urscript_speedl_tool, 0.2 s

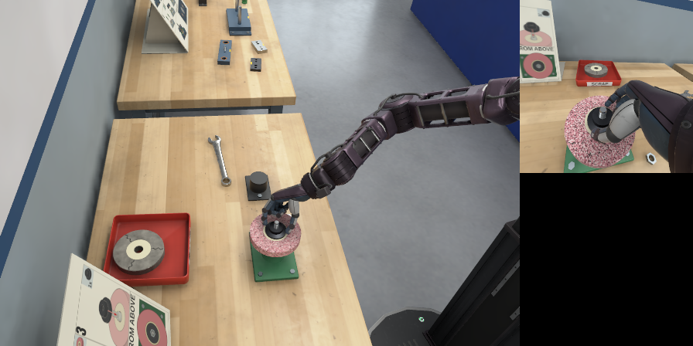R 81 817 641, -22 84 -50, -92 0 40, 30, tips 12 10 104, 13 68 105, 5 37 62, -8 34 54, -18 33 50. Base. Camera 940, 4 71 71, 100 -5 0

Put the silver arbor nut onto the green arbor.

speedl(in_tool([0.000, 0.000, 0.000, 0.00, 0.00, 0.00]), a=5)
rq_move(163)
set_thumb([0.000, 0.000, 0.000])
set_index([0.000, 0.000, 0.000])
set_middle([0.000, 0.000, 0.000])
set_ring([0.000, 0.000, 0.008])
set_little([0.000, 0.000, 0.000])
set_base([0.000, 0.000, 0.00])
